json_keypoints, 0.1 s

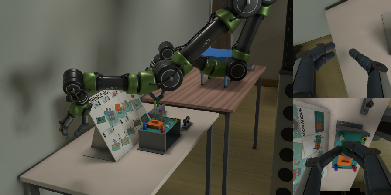R 506 45 954, -9 -1 -100, -96 -27 9, 2, tips 0 -8 144, 12 10 145, -12 13 146. L 638 552 953, 37 11 -92, -33 -91 -24, 30, tips 0 24 145, 12 -23 147, -12 -23 146. Base. Camera -260 1708 1579, 42 -85 -32, -90 -43 -2
{"right": {"points": [516.6, 46.4, 1073.9, 516.9, 48.3, 953.4, 495.5, 42.3, 955.3], "thumb": [0.0, -7.9, 144.3], "index": [11.5, 10.1, 145.3], "middle": [-11.5, 12.8, 146.3]}, "left": {"points": [594.5, 538.1, 1063.5, 630.2, 529.0, 946.6, 646.8, 574.5, 958.8], "thumb": [0.0, 23.8, 145.3], "index": [11.5, -23.4, 146.5], "middle": [-11.5, -23.1, 146.4]}, "base": [0.0, 0.0, 0.000]}

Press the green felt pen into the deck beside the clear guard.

{"right": {"points": [516.4, 46.4, 1034.2, 515.8, 48.1, 913.8, 496.6, 42.7, 915.5], "thumb": [0.0, 11.7, 133.5], "index": [11.5, -4.2, 138.7], "middle": [-11.5, -7.1, 137.3]}, "left": {"points": [594.5, 537.9, 1063.5, 630.2, 528.9, 946.7, 646.7, 574.2, 958.8], "thumb": [0.0, 23.4, 145.2], "index": [11.5, -23.8, 146.7], "middle": [-11.5, -22.5, 146.5]}}
